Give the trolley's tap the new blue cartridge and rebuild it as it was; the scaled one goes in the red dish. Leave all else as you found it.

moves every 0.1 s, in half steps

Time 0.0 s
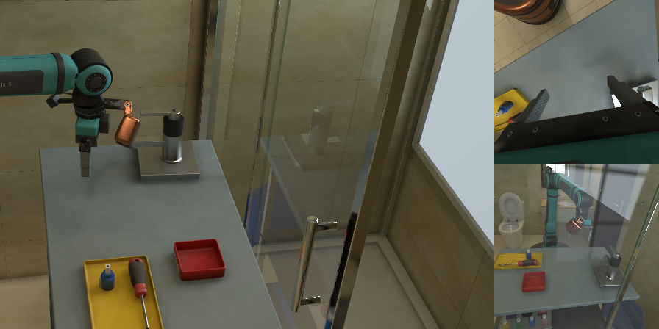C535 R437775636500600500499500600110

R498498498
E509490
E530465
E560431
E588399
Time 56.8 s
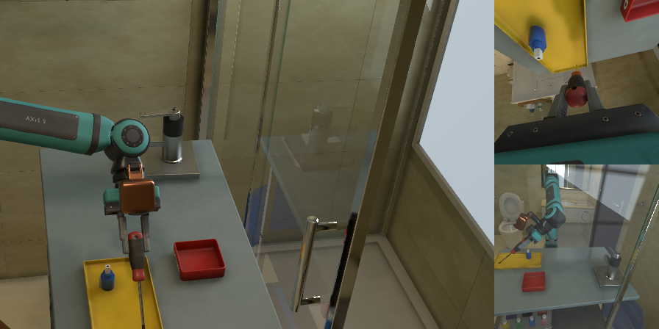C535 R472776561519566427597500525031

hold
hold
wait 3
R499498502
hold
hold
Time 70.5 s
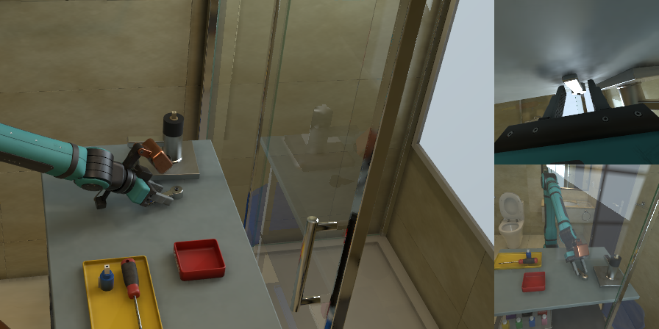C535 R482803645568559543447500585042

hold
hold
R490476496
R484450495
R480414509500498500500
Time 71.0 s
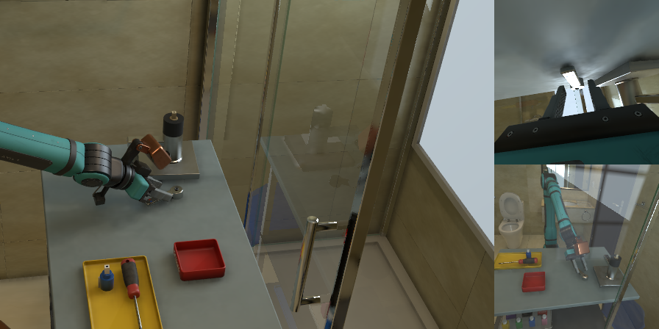C535 R481798645568559543447500585042

R485394528500496500500
R492380554499494502500
R497378572499494502530
R500382588499494502500
R501390599499492502500
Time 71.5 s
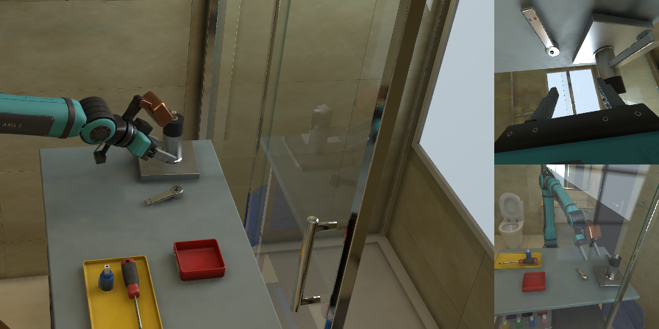C535 R479775657566560545443500582072

R500408611499490502500
R498426618499490502500
R499450608499490502500
R499468586
R499482552
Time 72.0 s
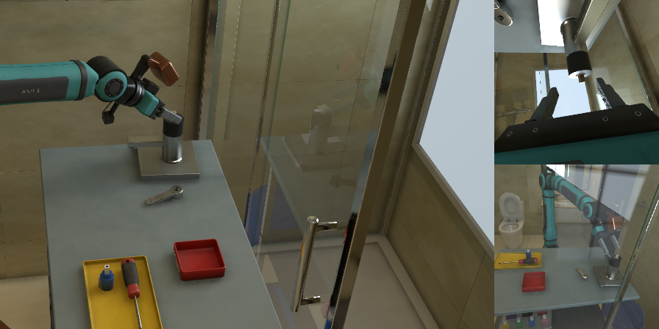C535 R480763679562562548439500579072

R498490526502498501500
hold
hold
hold
R505520504
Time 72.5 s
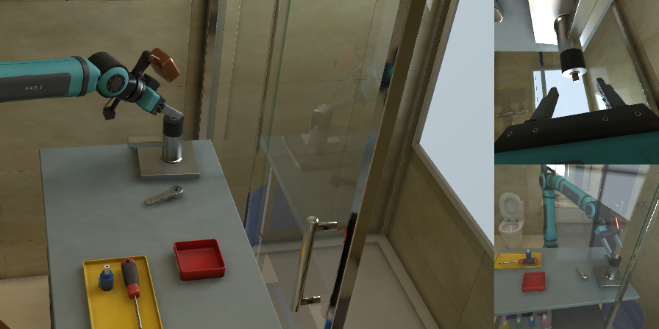C535 R480762681562562549438500579072

R513542510
R520560513
R522562515
R517556514
R514546511
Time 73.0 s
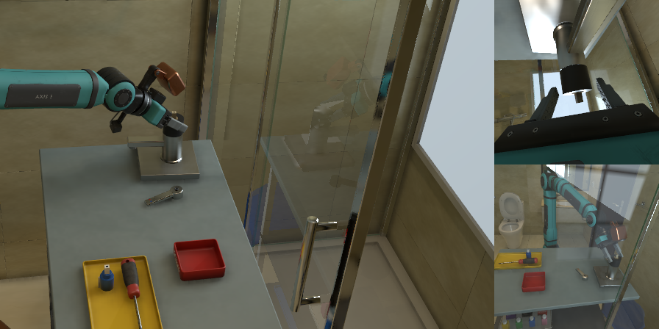C535 R484774684561562549438500579072

R509530507
hold
hold
hold
R497498498500500500460
R497498498500500500460
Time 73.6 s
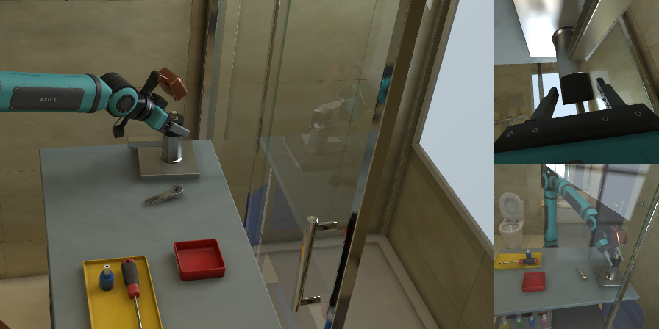C535 R485777685562562549438500579071

R498496499500500500460
R498496499500500500460
R498496499500500500490
R497498498500500500490
R498498499500500500490
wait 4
R498488499
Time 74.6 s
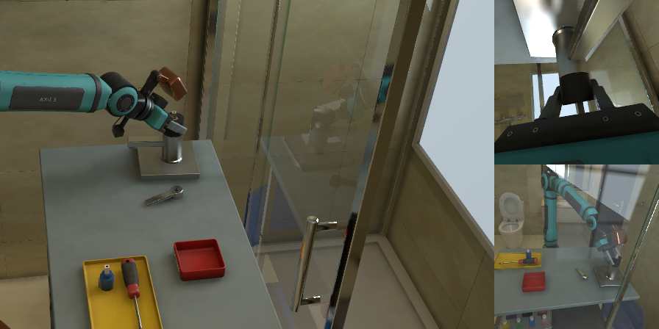C535 R485777685561562549438500579051

R498474499
R498446499
R497424498
R497414498
R497420498
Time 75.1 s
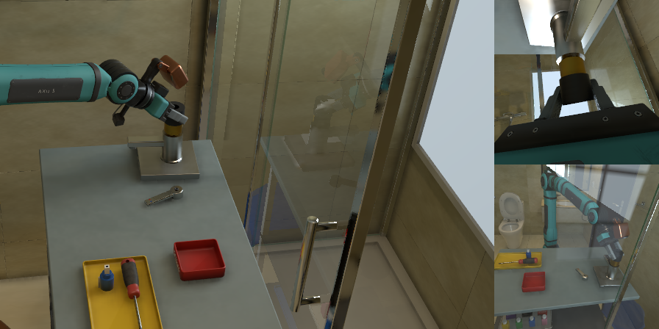C535 R485767685561562548438500579051

R498444499
hold
hold
hold
R497496498
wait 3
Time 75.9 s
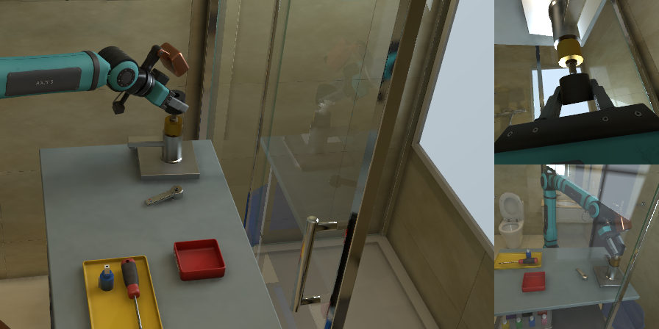C535 R485760685561562549438500579051

R498498496
hold
hold
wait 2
R477488484
R452480470
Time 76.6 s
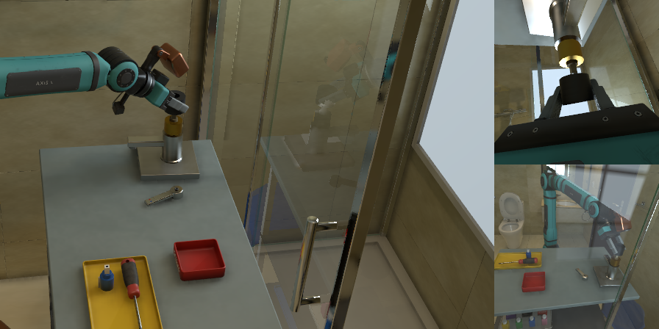C535 R485760684561562548438500579051

R418482448
R397496434
R389532431
R397566434499500502500
R409600444
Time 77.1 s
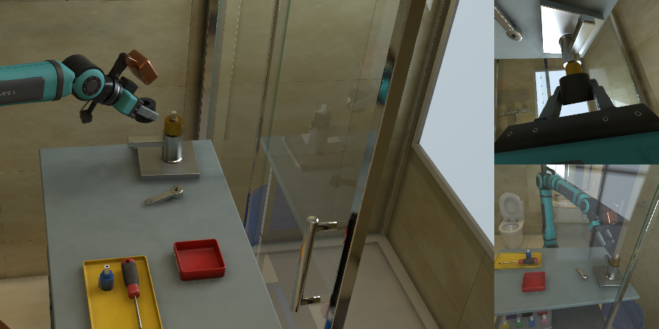C535 R465763672562562549438500579051

R423618452
R432626460
R443624465
R457612474
R472596483
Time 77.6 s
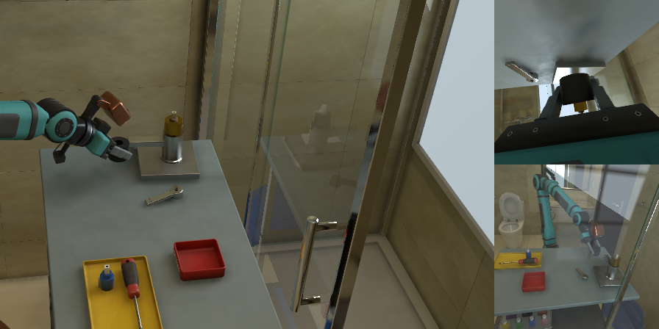C535 R452788664561562549438500579051

R486580492
R492566497
R496548499
R497532500
hold
